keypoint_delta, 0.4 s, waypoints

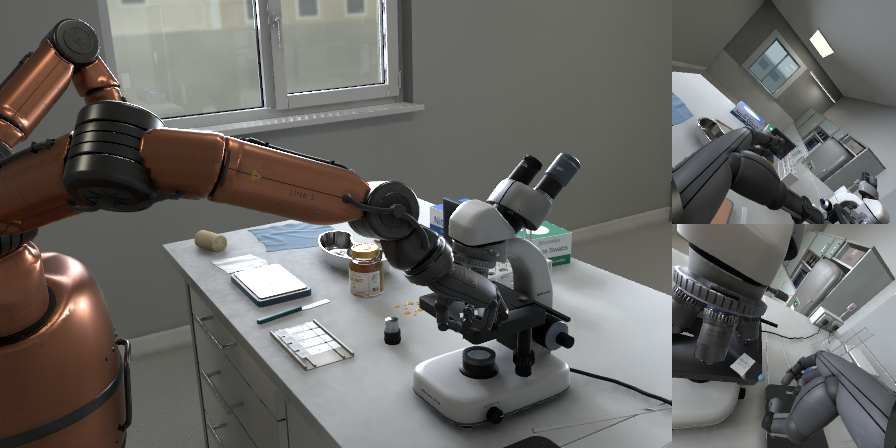R 154 413 814, 3 98 21, 99 0 -16, 12, tips 14 21 91, 15 55 91, 5 37 56, -8 35 50. L -225 312 1334, 72 -11 -69, -70 -9 -71, 81, tips 13 10 103, 18 -89 104, 3 -89 105, -11 -90 102. Camera 573, -2 30 95, 100 5 0

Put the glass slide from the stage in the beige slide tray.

R443509485527498515514497502t500502498i500497499m500500501r500500500 L500500500
